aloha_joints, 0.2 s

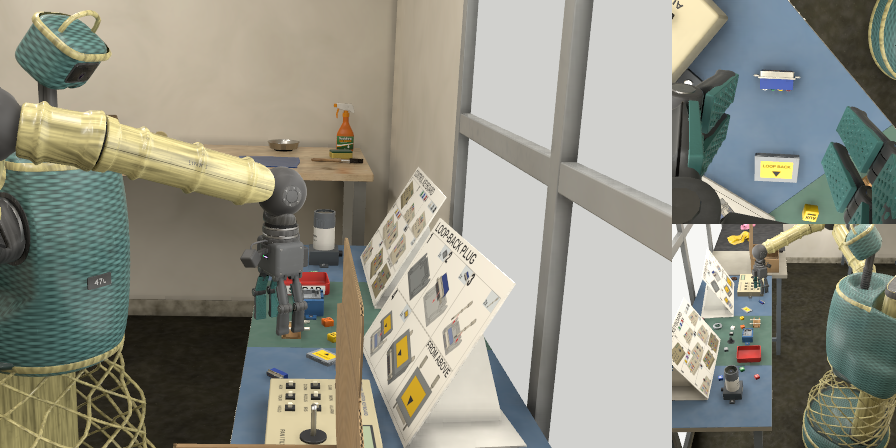R joints 126 24 61 103 -59 -73 -2, 694 9 112, -1 0 -100, -92 38 1, 75. Torso joints 447. Camera 1552 -1025 606, -57 79 -23, 81 59 3
[2.201, 0.412, 1.065, 1.793, -1.031, -1.272, -0.034, 0.67, 0.447]

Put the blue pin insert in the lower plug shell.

[2.136, 0.405, 1.065, 1.803, -1.097, -1.230, -0.173, 0.67, 0.449]
